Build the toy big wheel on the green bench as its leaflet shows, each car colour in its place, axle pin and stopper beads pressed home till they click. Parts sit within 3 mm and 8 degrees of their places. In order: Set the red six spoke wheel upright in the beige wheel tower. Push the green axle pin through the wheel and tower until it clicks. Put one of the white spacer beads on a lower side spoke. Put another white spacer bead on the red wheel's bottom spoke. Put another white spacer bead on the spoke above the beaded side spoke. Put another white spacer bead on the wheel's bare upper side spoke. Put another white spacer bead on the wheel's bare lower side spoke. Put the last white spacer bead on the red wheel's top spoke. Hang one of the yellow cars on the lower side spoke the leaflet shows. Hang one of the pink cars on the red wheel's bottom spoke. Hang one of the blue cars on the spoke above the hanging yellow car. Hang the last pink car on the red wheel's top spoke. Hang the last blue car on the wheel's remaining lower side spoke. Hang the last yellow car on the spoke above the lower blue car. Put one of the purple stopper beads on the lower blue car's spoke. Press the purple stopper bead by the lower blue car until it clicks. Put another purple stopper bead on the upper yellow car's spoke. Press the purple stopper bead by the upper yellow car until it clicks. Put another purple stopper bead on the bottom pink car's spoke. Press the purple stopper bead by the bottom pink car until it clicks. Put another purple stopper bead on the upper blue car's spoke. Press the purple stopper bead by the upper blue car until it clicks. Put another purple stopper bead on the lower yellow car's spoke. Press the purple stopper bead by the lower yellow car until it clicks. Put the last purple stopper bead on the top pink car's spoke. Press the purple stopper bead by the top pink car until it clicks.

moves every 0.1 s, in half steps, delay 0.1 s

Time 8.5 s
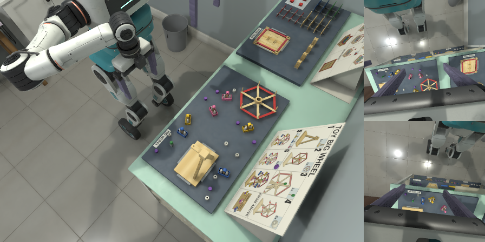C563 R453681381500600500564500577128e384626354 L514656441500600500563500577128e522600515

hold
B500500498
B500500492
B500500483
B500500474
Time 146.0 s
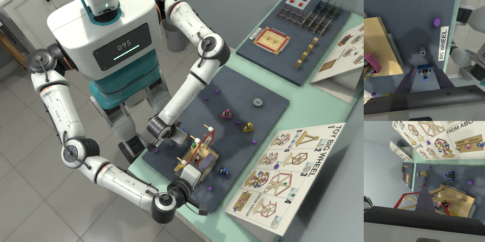C563 R516698316553550568469587461000e416666309 L489736357525591535419500558060e517642383

L500500500500500500460
L500500500500500500460
L500500500500500500460
hold
L500500500500500500460
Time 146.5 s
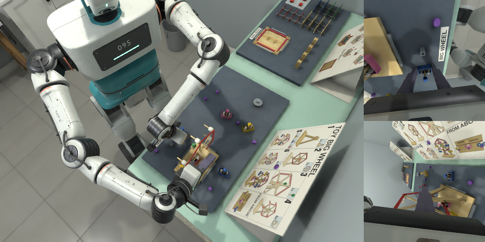C563 R516698316553550568469587461000e416666309 L489736357525591535419500558043e517642383

L500500500500500500490
L500500500500500500490
L500500500500500500490
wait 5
L500484498
L500466492500506502500
L493446470496528506500
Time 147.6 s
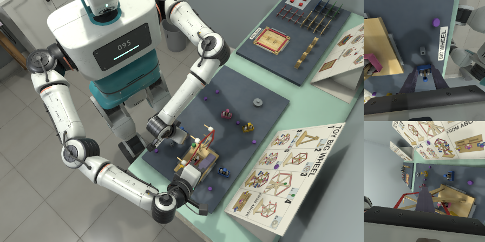C563 R516698316553550568469587461000e416666309 L489734356525591534419500559043e518641383

L486434446494552512500
L486438440494566512500e486454500
L488448442494568510500e490462502
L488454446494568506500
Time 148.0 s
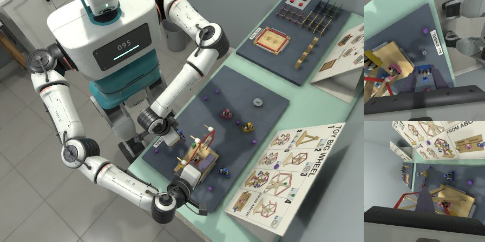C563 R516698316553550568469587461000e416666309 L486721345528594519449497586043e516633383

L490456448494570504500
L492458448494570500500
L492458448494568496500
L492456446496568494500
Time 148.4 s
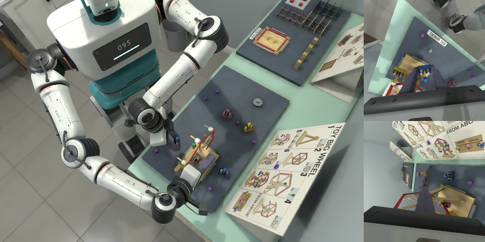C563 R516698316553550568469587461000e416666309 L484711334532595499500501600043e515627384

L492454442496568492500
L496452438496564488500
L498452438498558486500
L502464450498540490500
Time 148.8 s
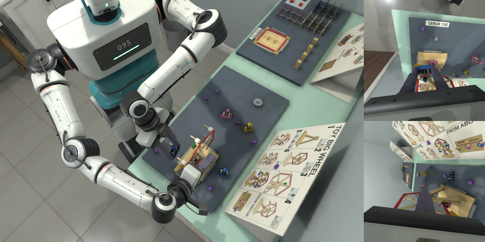C563 R516698316553550568469587461000e416666309 L483701320533592480549501587043e513622385

L507480466498522494500
L505490482498510496500
hold
hold
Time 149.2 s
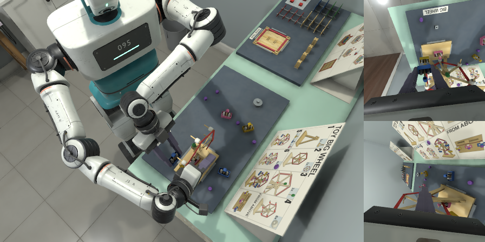C563 R516698316553550568469587461000e416666309 L484696314534590474562500579043e512620385

hold
hold
L504500498
L508500496
L508500494
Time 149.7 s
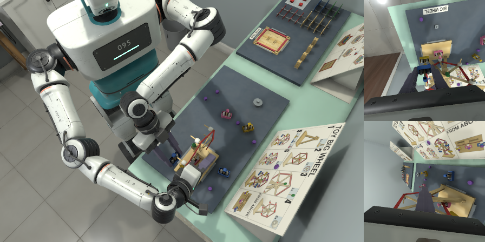C563 R516698316553550568469587461000e416666309 L484696314534590474562500579043e512620385

L506500494
L506500494
L510502494
L514500490
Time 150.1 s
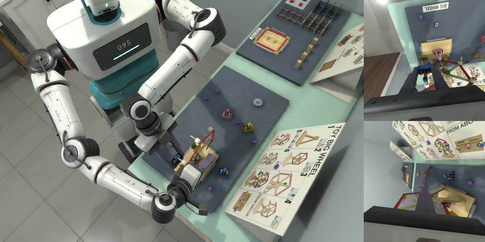C563 R516698316553550568469587461000e416666309 L486696312534590474562500579043e512621385

L518500487
L514500490
L510500492
hold
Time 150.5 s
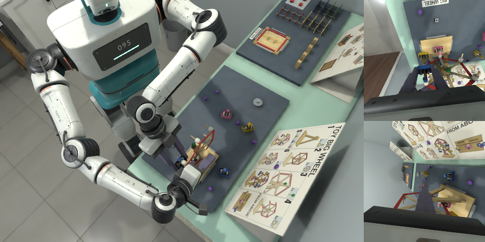C563 R516698316553550568469587461000e416666309 L489696310534590474561500579043e513622385

hold
L500500500
hold
L500500500500500500510
L500500500500500502508
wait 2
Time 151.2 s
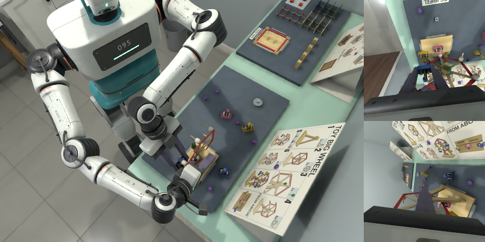C563 R516698316553550568469587461000e416666309 L489696310534590474562500579043e513622385

hold
hold
L488500510500500498500
L475500523
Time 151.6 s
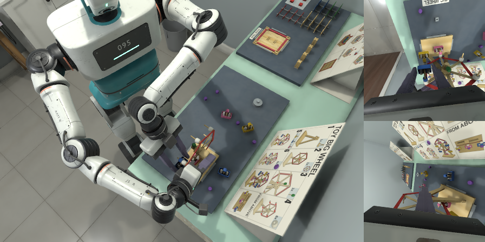C563 R516698316553550568469587461000e416666309 L489696310533591474561500579051e513622385

L469502543500494500500
L474506565498486504509
L503512588496468508500
L535516605496450514500e553484542
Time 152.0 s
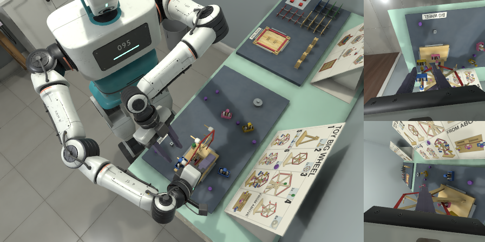C563 R516698316553550568469587461000e416666309 L484697321534591475555502584051e514620386

L554522606497436518500
L561526600497428518500
L563526590499424516500
L565526582499424516500
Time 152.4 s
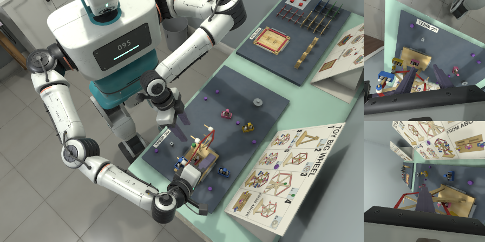C563 R516698316553550568469587461000e416666309 L495702344532594488508510599060e528618397

L566528574498424514500
L568530566500424512500
L572532562502424512500e544518559
L576534558502424510500
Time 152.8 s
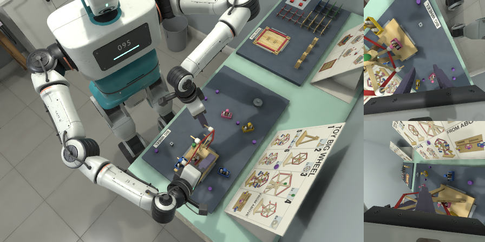C563 R516698316553550568469587461000e416666309 L510709360524597503451509587060e540622410

L580538555504424510500
L584544553504428508500
L582550547506440506500
L573552540506452504500
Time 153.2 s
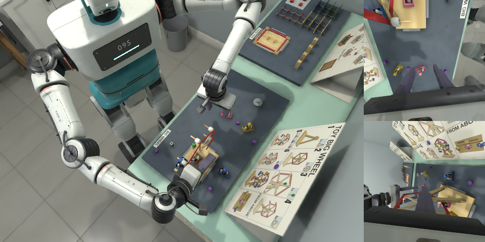C563 R516698316553550568469587461000e416666309 L528718372511598516412502547060e549628425

L549544524504468502500
L524532511502484500500
L510516504
hold
